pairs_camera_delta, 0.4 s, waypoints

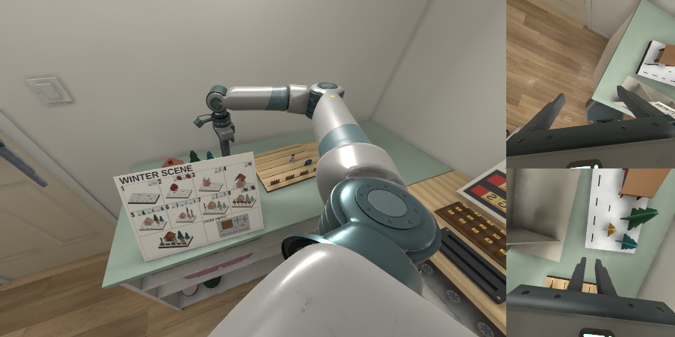R -118 -48 753, -1 72 70, -42 -63 65, 22. L -570 70 385, 0 72 69, 61 -55 57, 128. Base. Head -47 44. Camera 629, 0 -72 -70

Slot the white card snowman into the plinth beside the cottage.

R: position x=+154 y=-29 z=+44 rotation rx=-0.2 ry=+1.2 rz=+0.9 | L: position x=+0 y=+0 z=+0 | base forward=+0 left=+0 turn_left=+0.0 | head pan=+0.1 tilt=+0.0
